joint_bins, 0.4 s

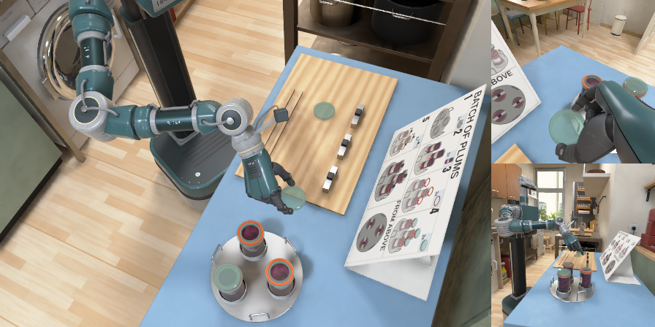R joints 70 35 -70 86 32 -70 107, 726 -125 154, 38 38 -85, 71 -71 0, 36, tips 15 12 125, 15 81 125, 7 44 64, -10 42 58, -22 41 52. Torso joints 659. Camera 1069 -418 1052, -45 26 -85, 63 77 -10

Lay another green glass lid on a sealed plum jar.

137 124 137 74 142 149 98 55 128 128 128 128 128 128 128 128 128 128 128 128 128 128 128 128
